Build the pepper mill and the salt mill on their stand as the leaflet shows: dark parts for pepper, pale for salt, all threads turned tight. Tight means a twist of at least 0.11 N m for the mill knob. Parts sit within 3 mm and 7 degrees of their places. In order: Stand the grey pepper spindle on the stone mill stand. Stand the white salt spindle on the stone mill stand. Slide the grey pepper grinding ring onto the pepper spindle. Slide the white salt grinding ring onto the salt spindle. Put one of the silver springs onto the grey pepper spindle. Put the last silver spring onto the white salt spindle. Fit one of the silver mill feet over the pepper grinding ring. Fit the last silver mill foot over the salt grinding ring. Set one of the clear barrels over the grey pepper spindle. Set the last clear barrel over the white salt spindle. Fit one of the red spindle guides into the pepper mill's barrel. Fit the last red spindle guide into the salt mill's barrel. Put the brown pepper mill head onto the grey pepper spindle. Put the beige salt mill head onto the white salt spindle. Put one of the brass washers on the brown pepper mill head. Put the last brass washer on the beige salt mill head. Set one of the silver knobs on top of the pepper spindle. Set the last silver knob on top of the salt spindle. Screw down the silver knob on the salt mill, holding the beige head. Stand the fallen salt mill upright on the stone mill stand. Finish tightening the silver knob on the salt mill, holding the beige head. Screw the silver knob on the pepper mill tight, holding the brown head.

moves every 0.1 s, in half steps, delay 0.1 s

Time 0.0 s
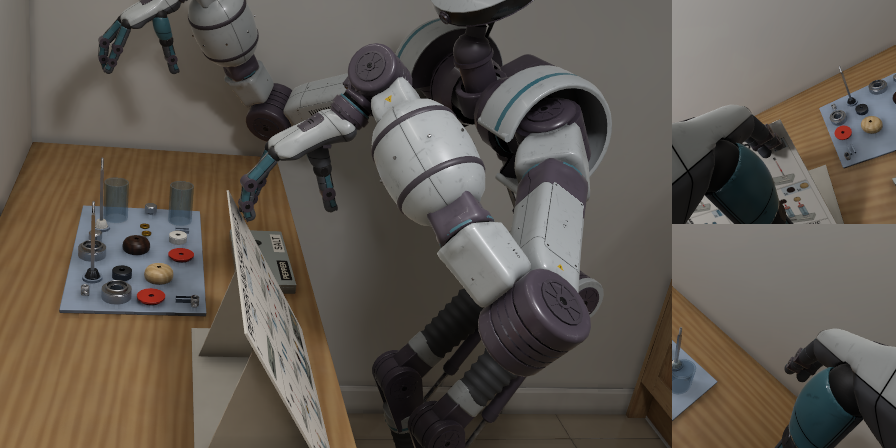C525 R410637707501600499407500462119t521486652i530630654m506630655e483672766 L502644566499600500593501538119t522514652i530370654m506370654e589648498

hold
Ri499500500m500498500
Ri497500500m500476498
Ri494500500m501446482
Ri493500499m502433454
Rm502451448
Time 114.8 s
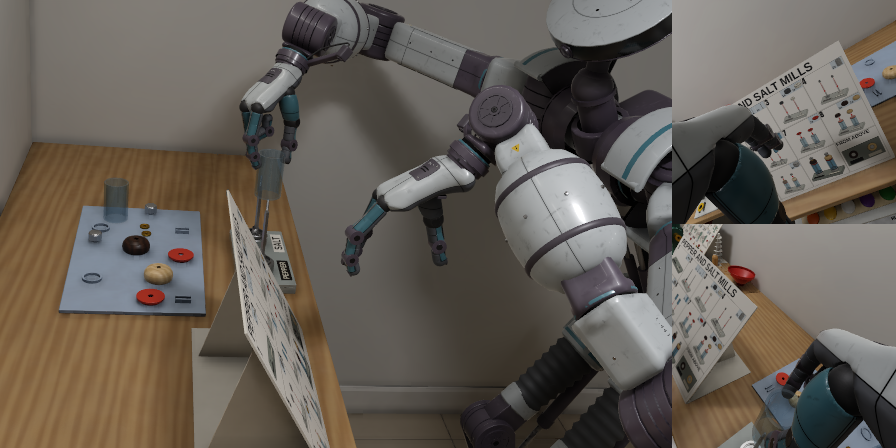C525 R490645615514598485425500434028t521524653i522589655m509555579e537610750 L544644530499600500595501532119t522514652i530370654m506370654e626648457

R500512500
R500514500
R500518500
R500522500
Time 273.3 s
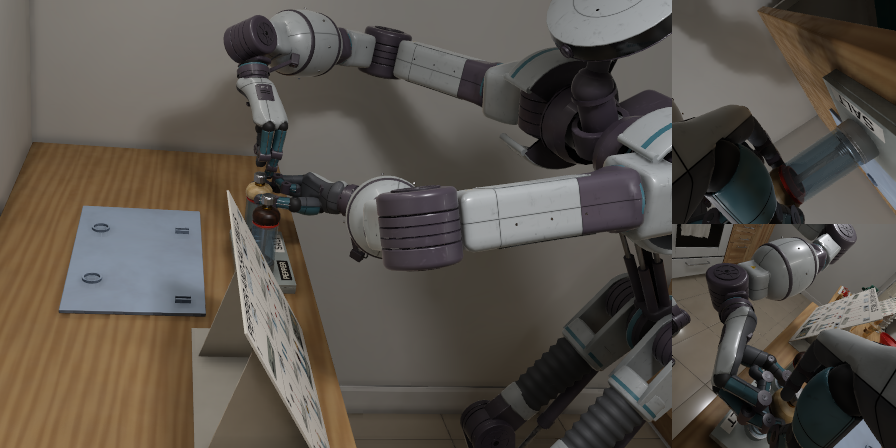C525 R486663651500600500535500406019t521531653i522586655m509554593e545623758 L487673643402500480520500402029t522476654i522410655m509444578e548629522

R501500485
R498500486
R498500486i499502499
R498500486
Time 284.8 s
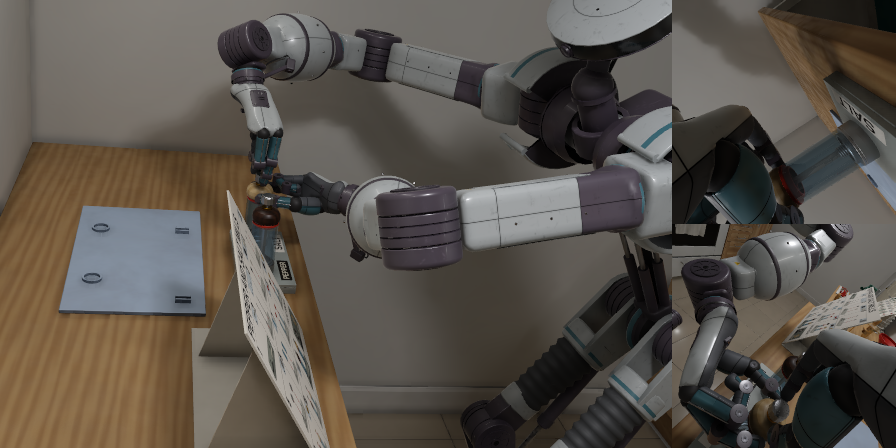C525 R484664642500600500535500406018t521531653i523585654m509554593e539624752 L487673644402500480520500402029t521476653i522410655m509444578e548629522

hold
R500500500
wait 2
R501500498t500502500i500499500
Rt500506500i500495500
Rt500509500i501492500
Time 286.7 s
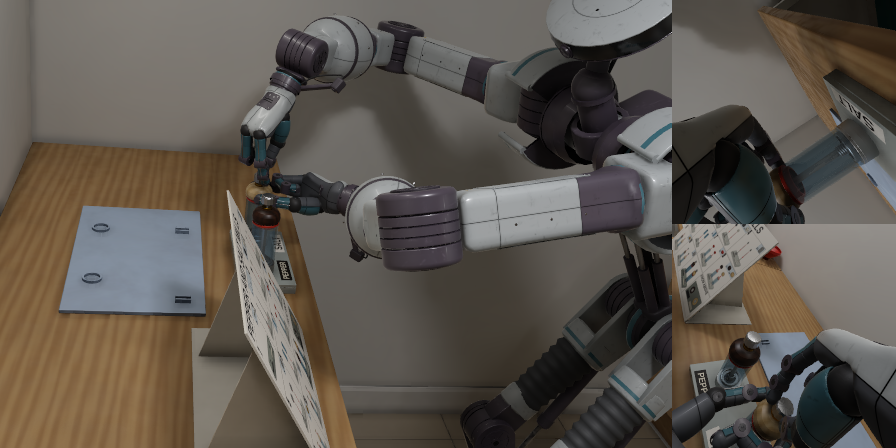C525 R485665642501600500435501424000t512546650i540569653m509555582e553620764 L486673643402500480520500402030t522477653i522410655m509444578e548629522

R496496498501586503500i491480490m500501498e469524473
R493498501501594503500i500474489
R494498504501602503500
R496496503503582504500
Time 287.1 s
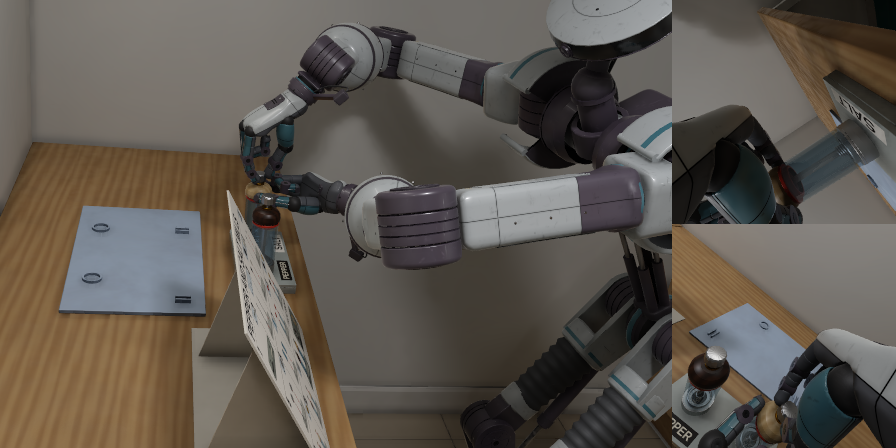C525 R485664642501600499403501475001t509543650i532572653m509556579e548623760 L486673644402500480520500402029t521475653i522409655m509444578e548628523

R497496501504544502500
Rt514529490i494477489
hold
hold
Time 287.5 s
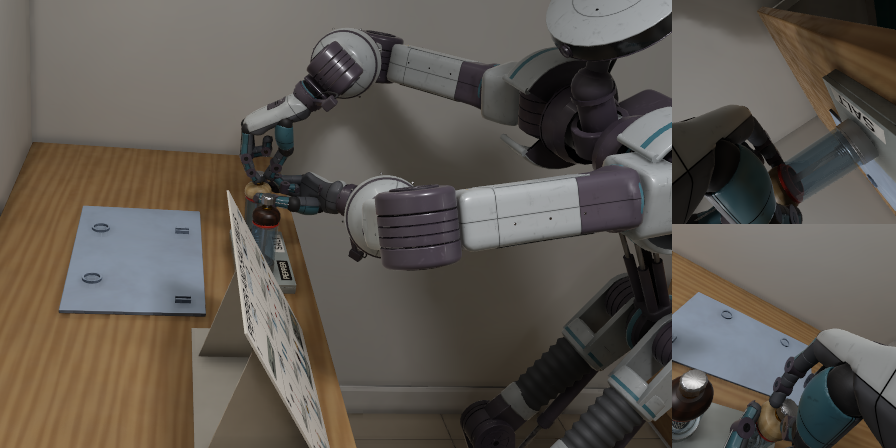C525 R485665641500600499400500503000t511546650i536565652m509556579e541625753 L486673644402500480520500402028t520475653i522408655m509444578e548629523

Rt511522492i495490496 Lt504467491i506535489
Rt507504500i497502503 Li505531490
Rt503477510i496522510m500498514 Lt501486496i502510497
Rt504477509i496522509 Lt498517505i497481506m500502510
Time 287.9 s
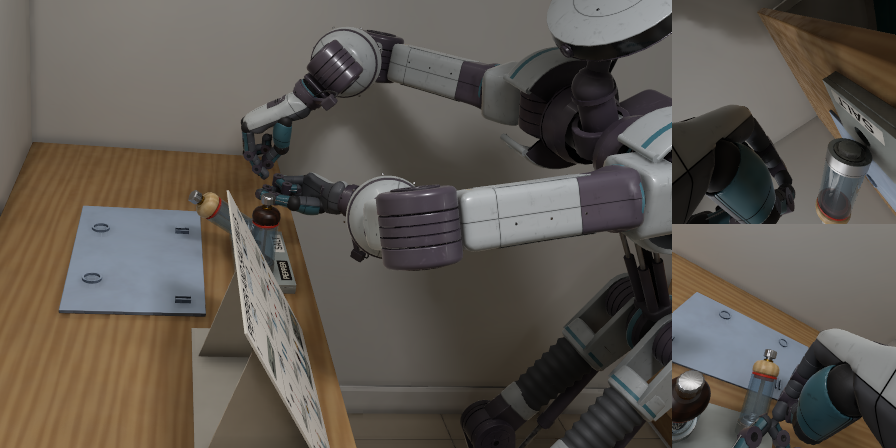C525 R485664642500600500400500503000t514566644i528552647m509556579e541625753 L487673644402500480520500402000t523451648i526436649m509444578e548629522

Lt498517505i497481506
Rt505484506
Rt507492503 Lm500500503
Rt504497501 Lm500500503
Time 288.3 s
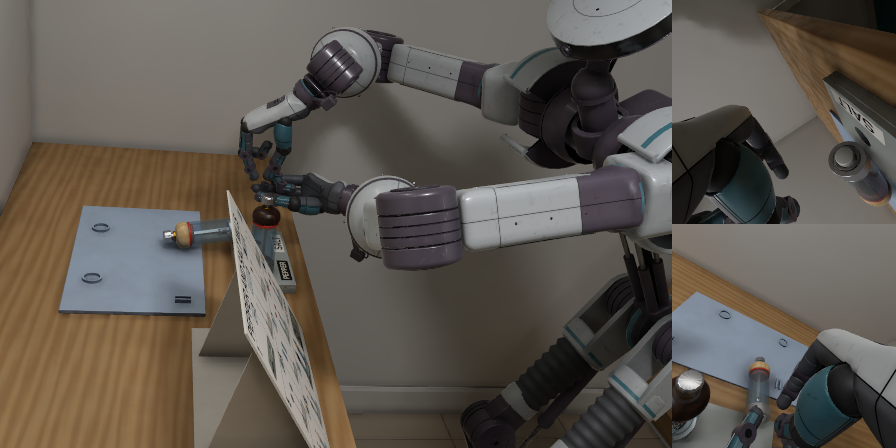C525 R485664642500600500400500503000t517545653i524573655m508554593e541625753 L487673644402500480520500402014t521466653i523418655m509446588e548629522

hold
Lm500500503
Lm499500503
hold
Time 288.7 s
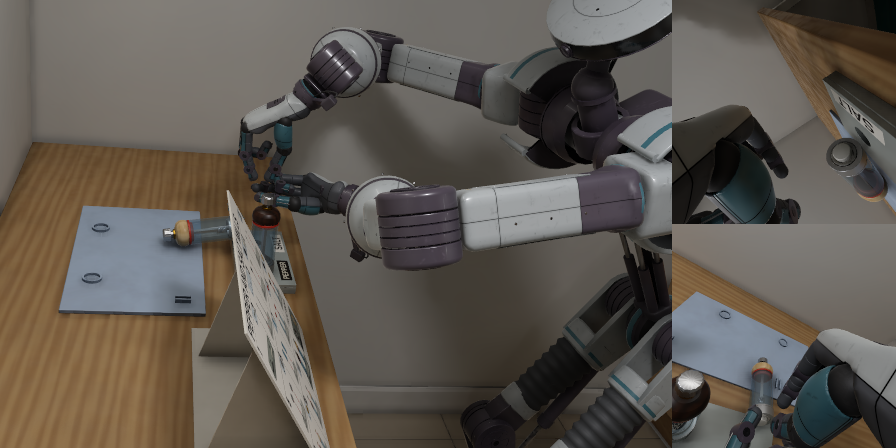C525 R485664642500600500400500503001t521543653i524573655m508554593e541625753 L487673644402500480520500402016t521468653i523417655m509446591e548629522

hold
hold
hold
hold
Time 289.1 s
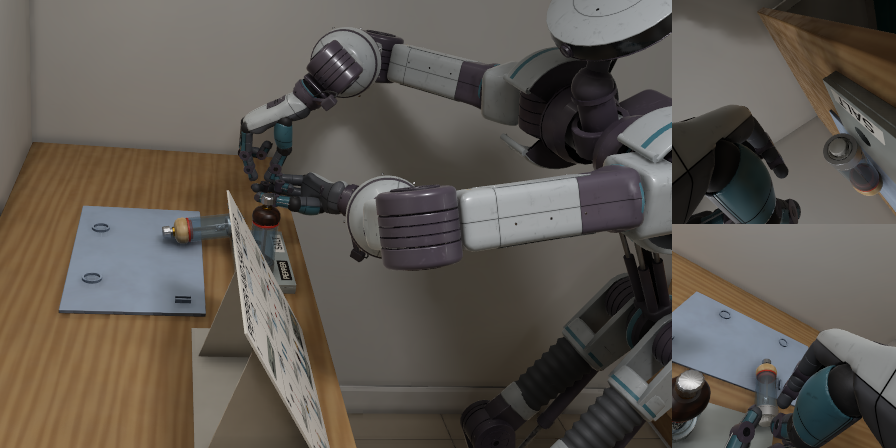C525 R485664642500600500400500503001t521543653i524573655m508554593e541625753 L487673644402500480520500402016t521468653i523417655m508446593e548629522

hold
hold
hold
hold
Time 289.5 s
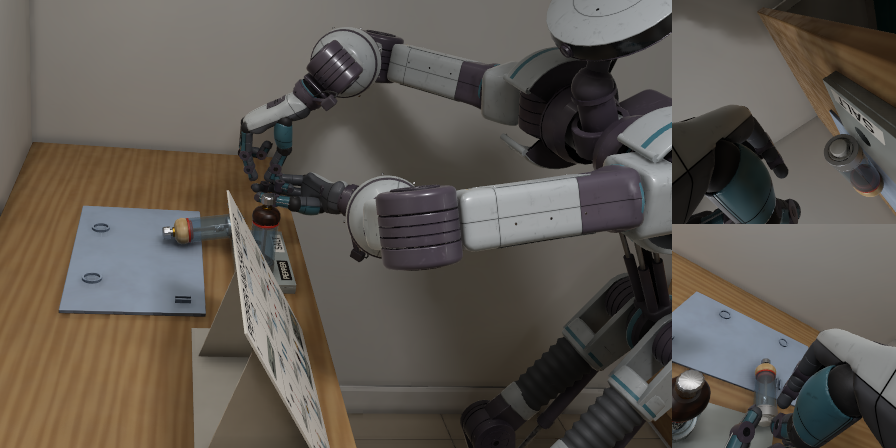C525 R485664642500600500400500503001t521543653i524573655m508554593e541625753 L487673644402500480520500402016t521468653i523417655m508446593e548629522

hold
hold
hold
hold
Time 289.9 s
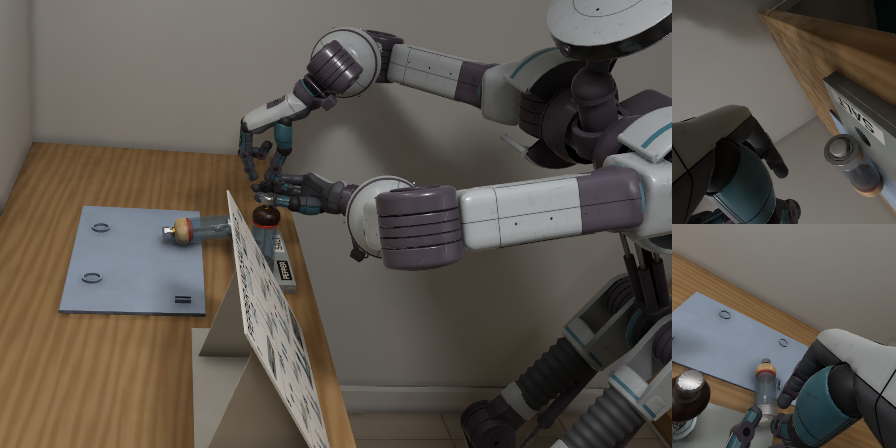C525 R485664642500600500400500503001t521543653i524573655m508554593e541625753 L487673644402500480520500402016t521468653i523417655m508446593e548629522

hold
hold
hold
hold
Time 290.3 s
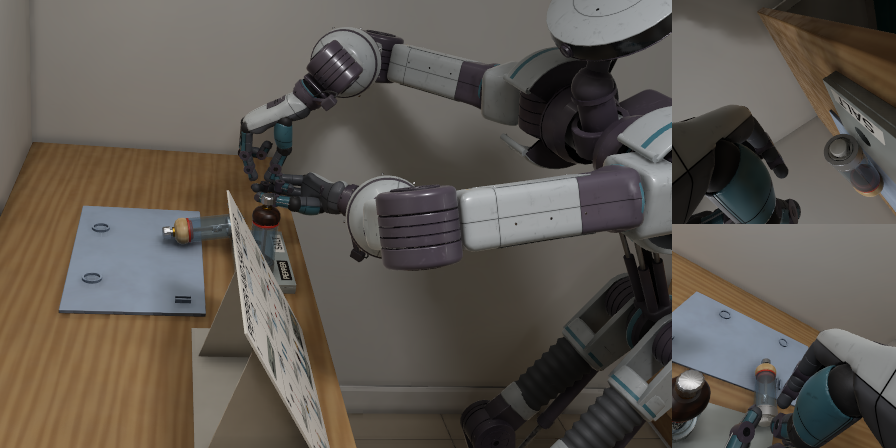C525 R485664642500600500400500503001t521543653i524573655m508554593e541625753 L487673644402500480520500402016t521468653i523417655m508446593e548629522

hold
hold
hold
hold
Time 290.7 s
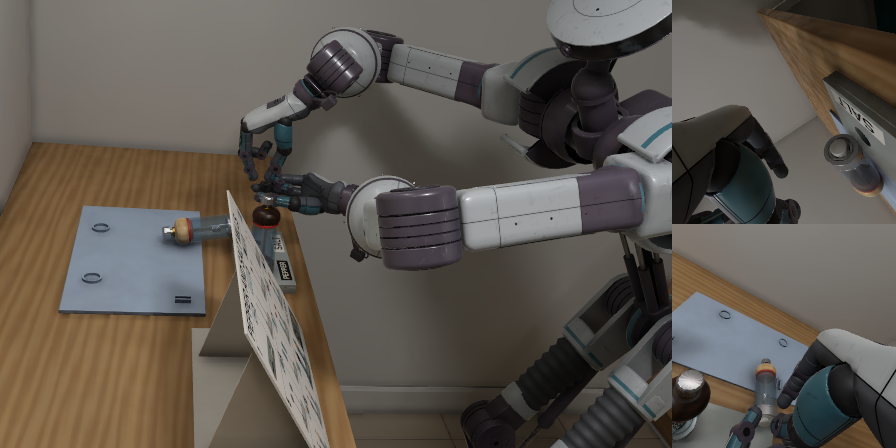C525 R485664642500600500400500503001t521543653i524573655m508554593e541625753 L487673644402500480520500402016t521468653i523417655m508446593e548629522

hold
hold
hold
hold
hold
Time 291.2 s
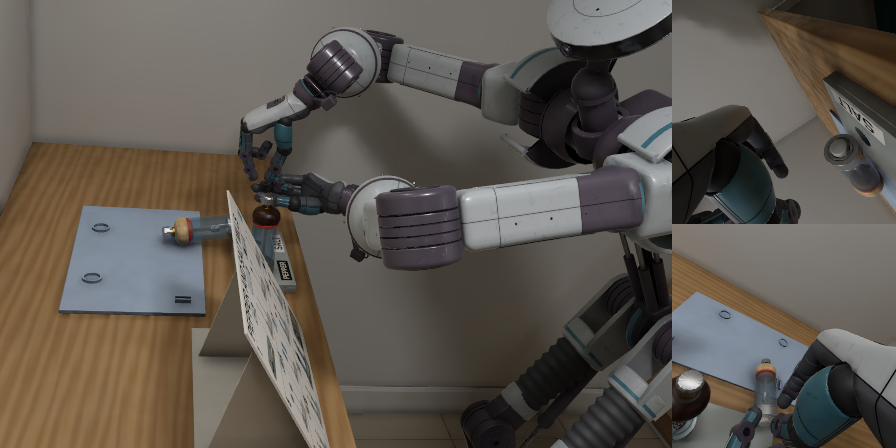C525 R485664642500600500400500503001t521543653i524573655m508554593e541625753 L487673644402500480520500402016t521468653i523417655m508446593e548629522

hold
hold
hold
hold
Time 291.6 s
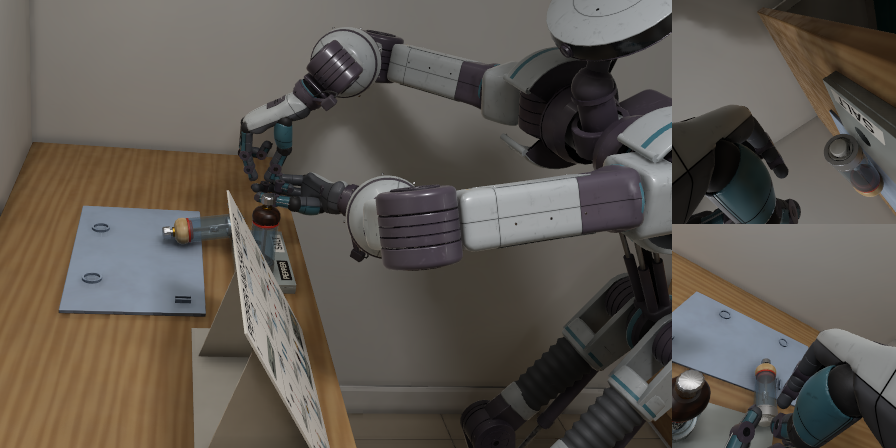C525 R485664642500600500400500503001t521543653i524573655m508554593e541625753 L487673644402500480520500402016t521468653i523417655m508446593e548629522

hold
hold
R496478512 Lt500501500i499499500
R489456526500498500500t500497500i499503500 Lt500504500i499496500
R475454550500490500500t500493500i499507500 Lt500508500i499492500
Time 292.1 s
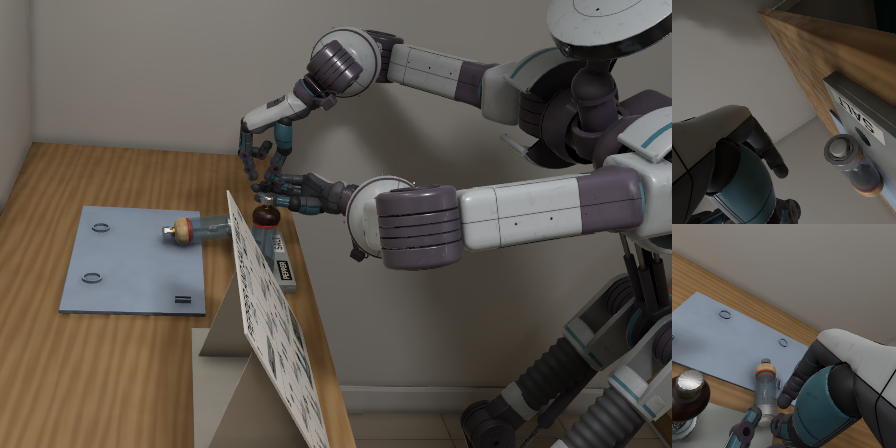C525 R485664642500600500400500503001t521543653i524573655m508554593e541624753 L487673644402500480520500402016t521468653i523417655m508446593e548629522

R466470568500478500500t500490500i499510500 Lt500510500i499490499
R463488573500468500500t501490500i499510500 Lt500511500i499489499
R465494565500462500500t500493500 L499500502501500498500t500511500i499489500
R468500555500460500500 L492496503503500490500t500511500i499489500
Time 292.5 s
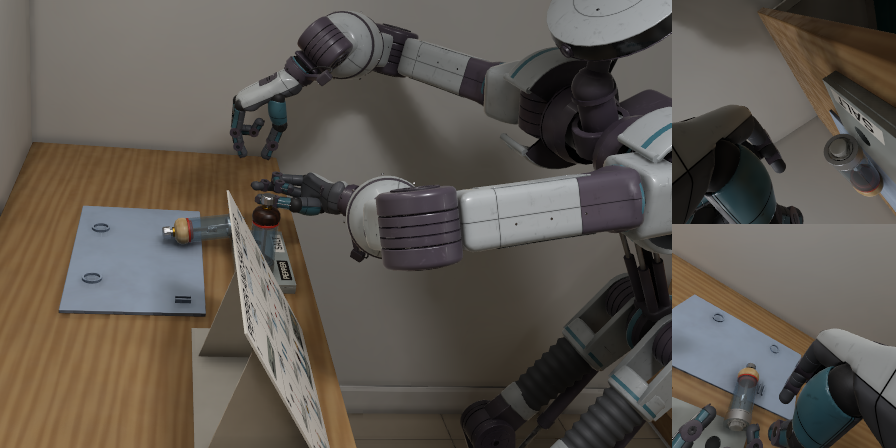C525 R479656654500600501401500490015t521533653i523583655m508554593e551622762 L487673644402500480520500402031t521478653i522406654m508446593e548629522

R471502548498458499500 L484492501503498481500t501512500i500489500e497474501
R474504547497458501500 L474488503505496471500t500512500i500489500e496458500
R474502547497458501500 L470486505506496465500t500512500i500489500
R475504546500460500500 L470484505508496462500t500511500i500489500
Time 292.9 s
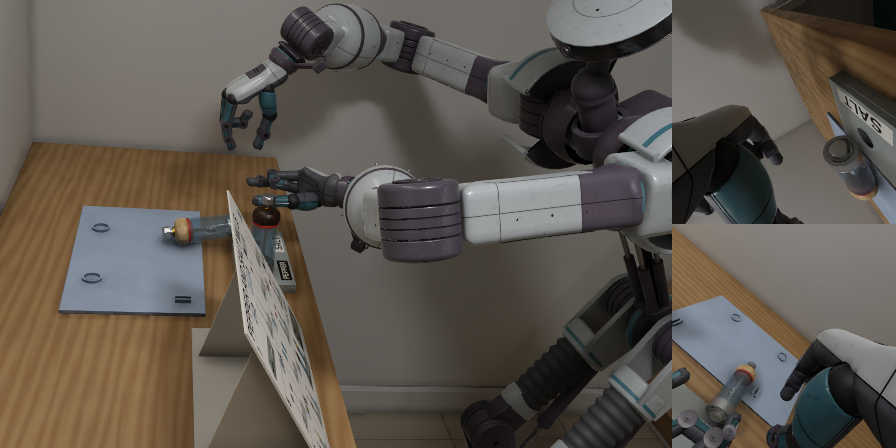C525 R473656664500600501408500462020t521530653i523586655m508554593e561620769 L484672644403511479521500402053t521492653i521392654m508446593e548625522

R476504544500460500500 L471486503507496459500t500511500i500489500
R475506541500458500500 L472490502507496459500t500508500i500492500e498446508
R474504543498458499500 L472490502507496459500e499444506
R475506541498458499500 L474492503509494460500e499444511
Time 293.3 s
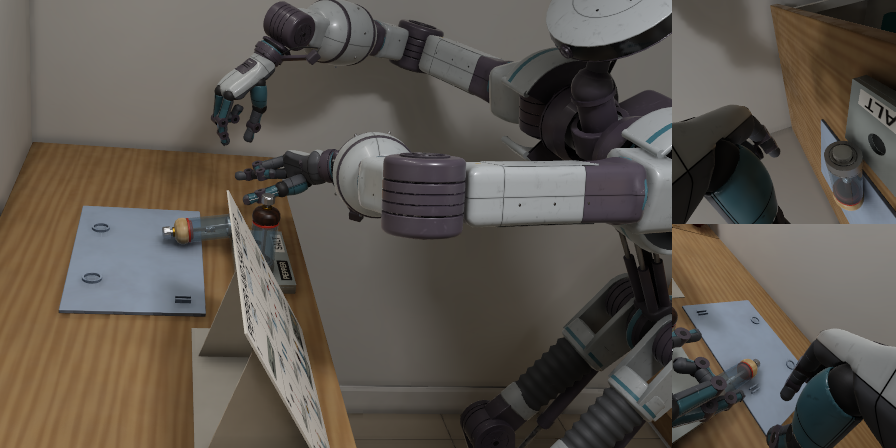C525 R468657673500600501422500437020t521530653i523586655m508554593e565620772 L479671645410538478523498403074t521506653i521377654m508446593e548615523

R475510541500460500500 L472494502509494460500e500450509
R473512540500460500500 L472494502509496460500e500448513
R472514542500458500500 L473498500507496459500
R469514543500458500500 L473496500507496459500
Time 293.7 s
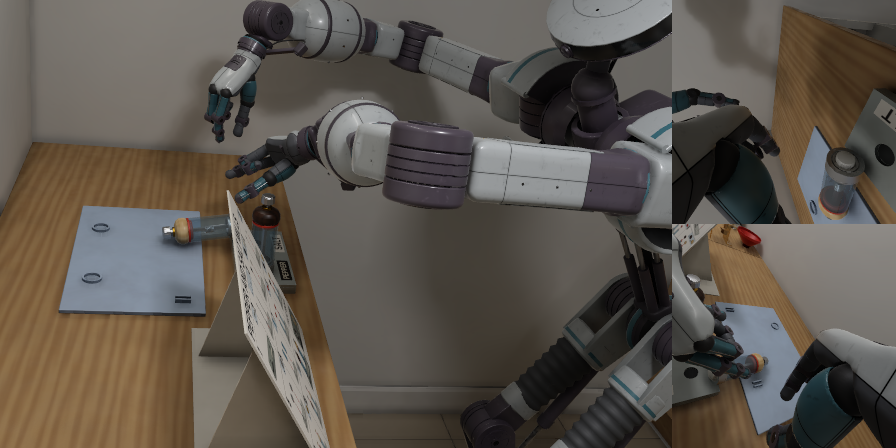C525 R463658681500600500440500420020t521530653i523586655m508554593e565620772 L474671646422559477526497403076t521507653i521377654m508446593e547605525

R469518545502458501500e468506479 L471498499507496459500
R465526543503460499500e465510476 L471502499509494460500
R463532542501462498500e462508474 L471502499509494460500e493490523
R468534533501468498500e463512475 L473508500508494457500
